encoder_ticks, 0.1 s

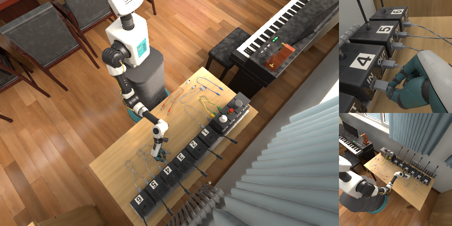R joints 19 14 79 -34 -65 123, 566 -458 48, 69 -13 -71, -18 -98 0, 0, tips 15 37 124, 16 54 126, 7 43 72, -10 40 64, -21 39 58. Torso joints 325. Base. Camera 650 -501 1199, -20 28 -94, 81 58 0
2262,2210,2944,1657,1313,3445,0,15,37,124,16,54,126,7,43,72,-10,40,64,-21,39,58,325,0,0,2048

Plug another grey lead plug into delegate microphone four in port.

2265,2209,2941,1654,1312,3446,0,16,48,122,18,42,122,7,43,69,-10,40,61,-20,39,56,325,0,0,2048
